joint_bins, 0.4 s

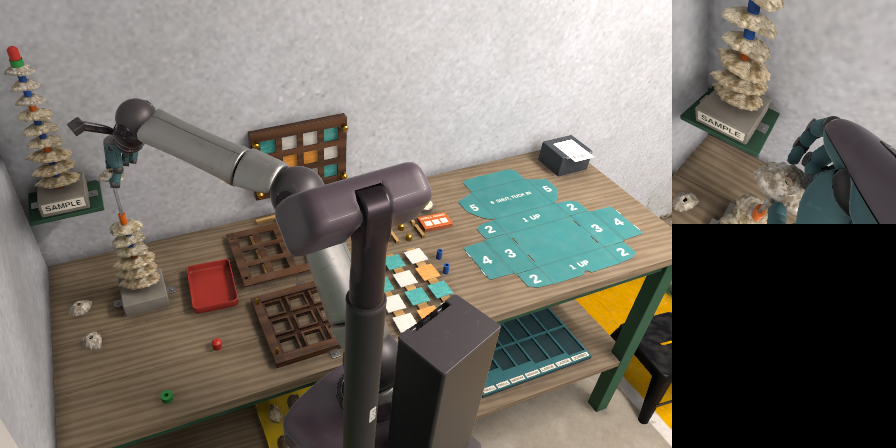R joints -3 35 28 47 -30 63 49, 708 180 376, 9 28 -96, 95 -32 0, 25, tips 17 20 107, 17 75 108, 6 45 63, -10 43 56, -22 42 51. Torso joints 620. Base. Camera -425 540 1152, 57 -52 -64, -67 -74 1

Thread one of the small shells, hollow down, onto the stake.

129 127 127 133 128 123 130 28 128 128 128 128 128 128 128 128 128 128 128 128 128 128 128 128 128 128 128
